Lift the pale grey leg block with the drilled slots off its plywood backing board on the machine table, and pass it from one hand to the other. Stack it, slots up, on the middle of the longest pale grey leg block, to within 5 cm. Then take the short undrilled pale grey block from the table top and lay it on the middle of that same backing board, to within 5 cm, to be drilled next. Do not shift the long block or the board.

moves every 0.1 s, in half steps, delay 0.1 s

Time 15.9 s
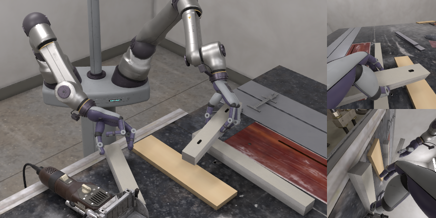C534 R474746566529555422594499534080t516503637i527600638m505599638r489531588 L558736584467586461416492553044t517480637i525420638m506419638r486419634

L514502487499470498500
L514504487497468497500
L516504488495466497500
L516504486491462494500
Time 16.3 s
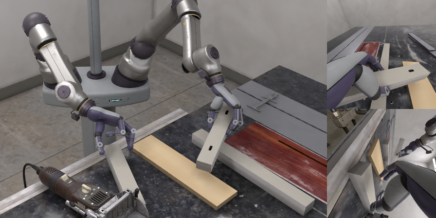C534 R474746566529555422594499534080t516503637i527600638m505599638r489531588 L562737581480586454405495531044t517480637i525420638m505419638r486419634

L517506484487460493500
L518508480486456492500
L523508477483452494500
L525508474485448494500
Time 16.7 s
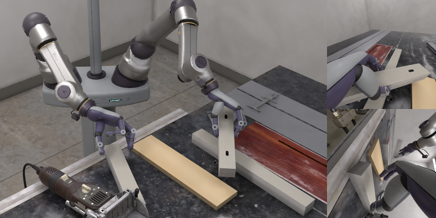C534 R474746566529555422594500534080t516503637i527600638m505599638r489531588 L567739576502582442400502499044t517480637i525420638m506419638r486419634

L528508472488446497500
L525506469494448500500
L526506472497450503500
L519506476499460504500
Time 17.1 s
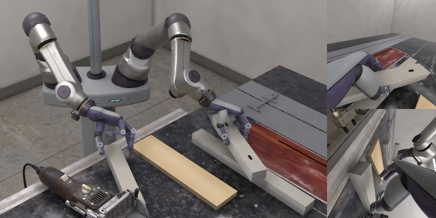C534 R474746566529555422594500534080t516503637i527600638m505599638r489531588 L574741570525579444408502461044t517480637i525420638m506419638r486419634

L515504481499468502500
L510502486498478499500
L508502492496484499500
L507498496496490499500
